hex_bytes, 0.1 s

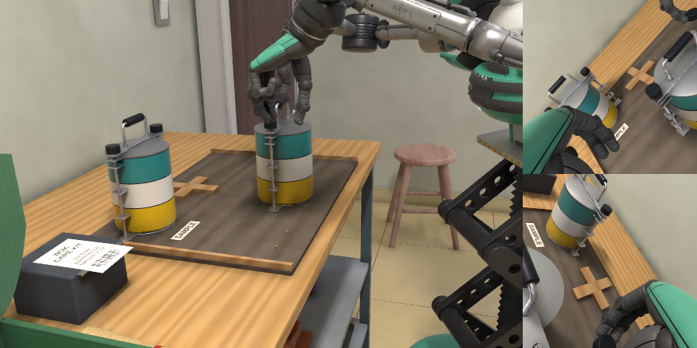R 10 238 1149, 0 100 0, -97 0 -23, 16, tips 16 30 125, 24 59 125, 6 62 125, -10 42 56, -22 41 51. L 27 193 842, 0 100 -1, 81 -1 -58, 40, tips 15 -19 124, 24 -74 125, 7 -74 125, -10 -40 66, -22 -39 59. Base. Camera 1241, -2 33 94, 100 5 0

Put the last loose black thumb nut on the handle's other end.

8DD78E779807804833FD280080080080080080080080080080080080080080080080080080080080080096B800800800800800800800800800800800800800800800800800800
